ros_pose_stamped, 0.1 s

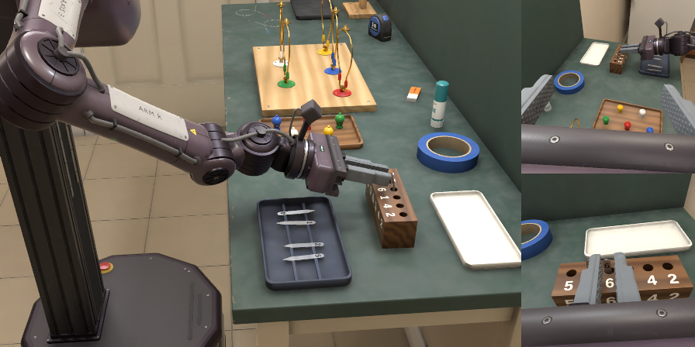R 541 -382 81, 96 -3 -27, -3 -100 0, 12. L 480 83 314, 25 -92 -29, -97 -24 -9, 110. Camera 308 -1204 615, 4 84 -53, 100 -6 -2
right_pose: {position: {x: 0.5415, y: -0.3824, z: 0.0809}, orientation: {x: 0.797, y: -0.012, z: 0.604, w: 0.010}}
right_gripper: {position: 0.0122}
left_pose: {position: {x: 0.4801, y: 0.0831, z: 0.3135}, orientation: {x: 0.616, y: -0.514, z: 0.490, w: 0.340}}
left_gripper: {position: 0.1100}

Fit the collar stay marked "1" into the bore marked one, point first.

right_pose: {position: {x: 0.5282, y: -0.3839, z: 0.0867}, orientation: {x: 0.842, y: -0.014, z: 0.539, w: 0.007}}
right_gripper: {position: 0.0162}
left_pose: {position: {x: 0.4801, y: 0.0834, z: 0.3136}, orientation: {x: 0.616, y: -0.514, z: 0.491, w: 0.340}}
